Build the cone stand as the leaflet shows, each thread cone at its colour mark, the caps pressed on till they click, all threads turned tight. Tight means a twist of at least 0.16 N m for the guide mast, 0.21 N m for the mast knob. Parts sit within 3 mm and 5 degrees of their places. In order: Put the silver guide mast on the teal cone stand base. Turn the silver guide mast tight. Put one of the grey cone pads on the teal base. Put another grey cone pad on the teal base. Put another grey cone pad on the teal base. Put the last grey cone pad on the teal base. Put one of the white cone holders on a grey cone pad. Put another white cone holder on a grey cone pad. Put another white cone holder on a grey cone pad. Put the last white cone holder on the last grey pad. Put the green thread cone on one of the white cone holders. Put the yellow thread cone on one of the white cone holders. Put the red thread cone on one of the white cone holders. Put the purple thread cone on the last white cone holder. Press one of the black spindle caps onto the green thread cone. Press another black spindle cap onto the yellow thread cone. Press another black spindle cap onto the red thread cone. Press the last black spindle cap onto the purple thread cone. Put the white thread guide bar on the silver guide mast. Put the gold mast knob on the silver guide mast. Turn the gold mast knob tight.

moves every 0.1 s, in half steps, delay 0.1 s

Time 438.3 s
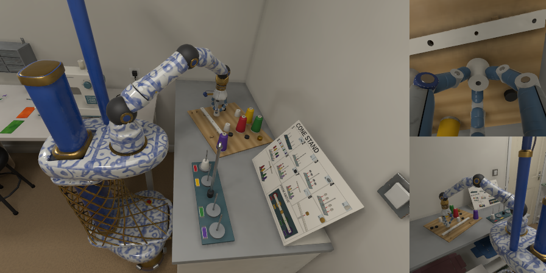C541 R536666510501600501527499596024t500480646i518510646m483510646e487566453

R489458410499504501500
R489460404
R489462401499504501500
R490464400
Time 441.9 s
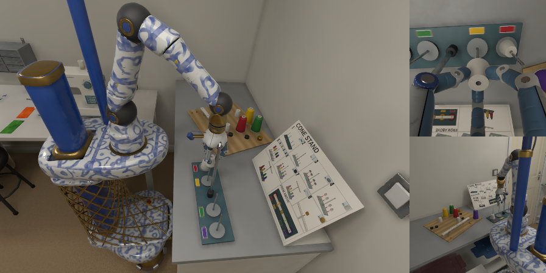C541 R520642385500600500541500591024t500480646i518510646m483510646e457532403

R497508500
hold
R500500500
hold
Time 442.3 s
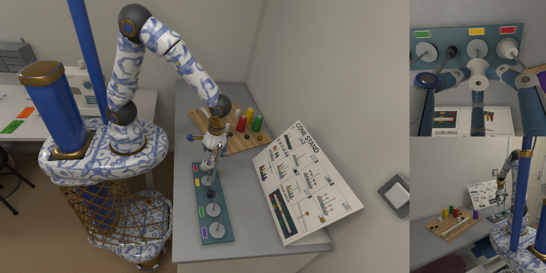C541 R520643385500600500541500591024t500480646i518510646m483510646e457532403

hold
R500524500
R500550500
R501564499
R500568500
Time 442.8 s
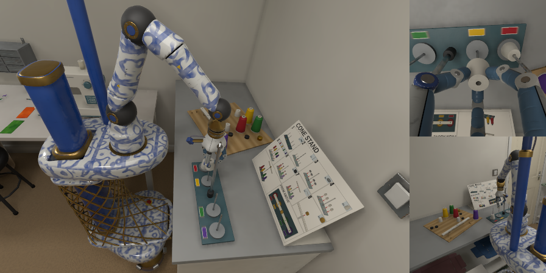C541 R520651385500600500541500591024t500480646i518510646m483510646e462535401

R500570500
R500568500i486494493
R499558499
R499542499
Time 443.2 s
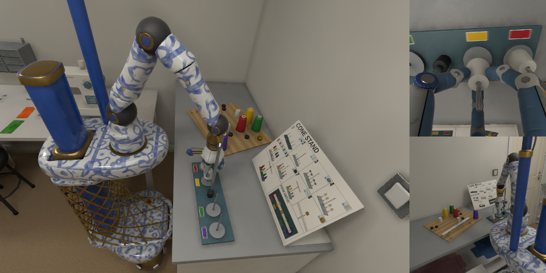C541 R520665385499600500540500591024t500480645i518511646m483510646e472540397

R500522500
R500508500
hold
hold
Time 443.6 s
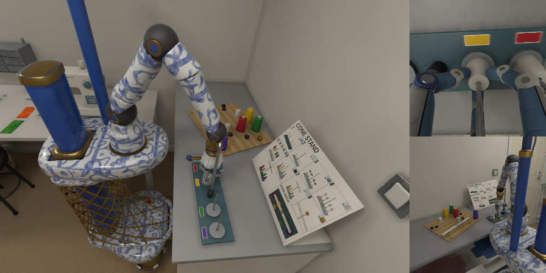C541 R520670384500600500540500591024t500480645i517511646m483510646e474541397

R500498500t500506497i490494495m510496496
Rt500502499i496498499m503499499
Rt500499500i500501500m499500500
Rt500499500i501501500m499501500
Rt500498500i501501500m499501500
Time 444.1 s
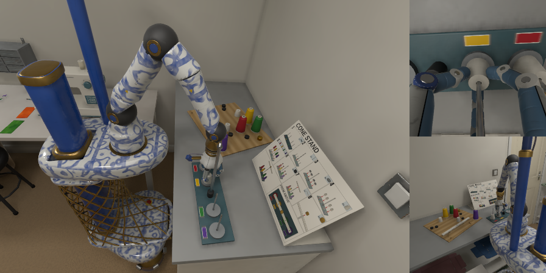C541 R520670384500600500540500591027t500479646i519512647m481511646e474541397

Rt500498500i502501500m498501500
Rt500494500i505503500m495503500
Rt500492501i507503500m493504500
Rt500493501i506503500
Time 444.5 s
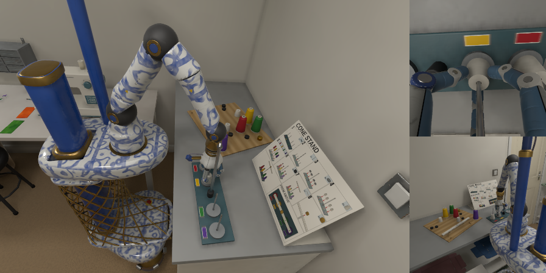C541 R520670384500600500540500591035t500474646i522514646m478513646e474541397

hold
Rt500498500
hold
R499496501
R496476507
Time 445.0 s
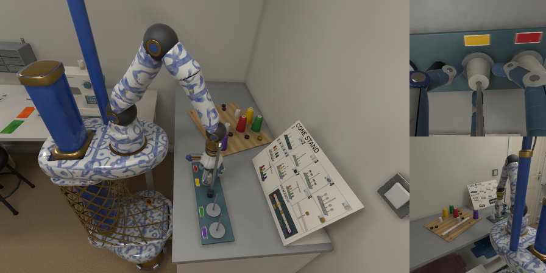C541 R520670384500600500540500591046t500469646i527516647m473515646e474541397

R491454516
R480436536500496500500
R475430556500494500500
R478438573500494500500
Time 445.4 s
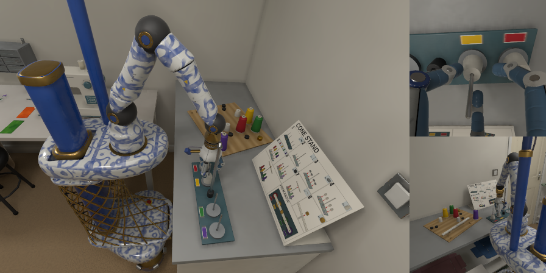C541 R517659390501600500539500592046t500469646i527516647m473515646e462534403

R482450583501494501500
R490466584500494503500
R498476584500494503500
R505482590501494501500
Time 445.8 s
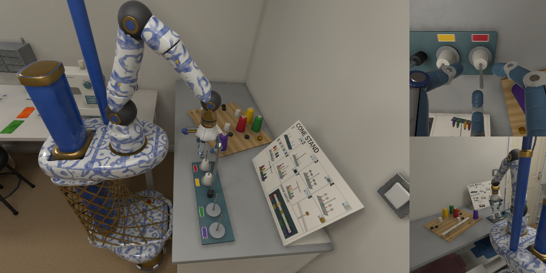C541 R514649407500600499535501594046t500469646i527516647m473515646e454531409

R512488597501492501500
R521496603500490500500
R533502605500488500500
R538508605503486500500
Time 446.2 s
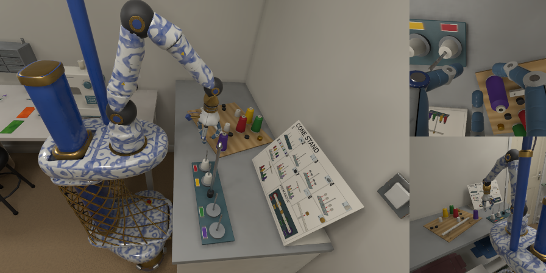C541 R518647428500600499529501596046t500469646i527516647m473515646e459533414

R541514602503486500500
R547518599503486500500
R552522596503486500500
R556526592501486499500
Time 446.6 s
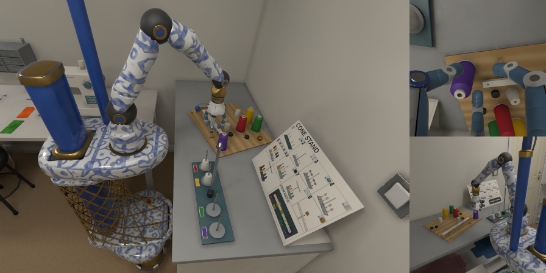C541 R528651450499600499519501598046t500469646i527516647m473515646e473540422

R559530589501486499500
R562532586501486499500
R563536585501486499500
R561538578503486497500
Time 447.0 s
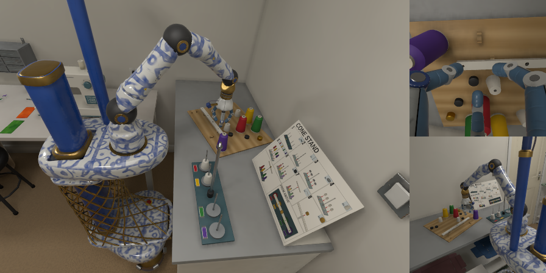C541 R541657469499600499509501600046t500469646i527516647m473515646e487553432

R557540568503486497500
R541538544501490499500
R522534523501496499500
R510520510503498497500
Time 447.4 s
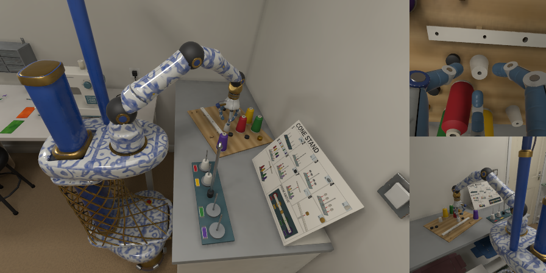C541 R551665482499600499500501600046t500469646i527516647m473515646e495565439

hold
hold
hold
hold
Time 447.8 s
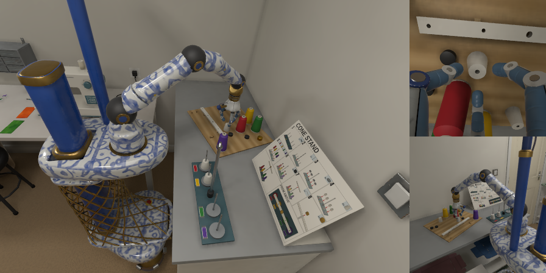C541 R552667483500600500500500600046t500469646i527516647m473515646e495565439

R498512496
R498526496
R500530497
R499524499
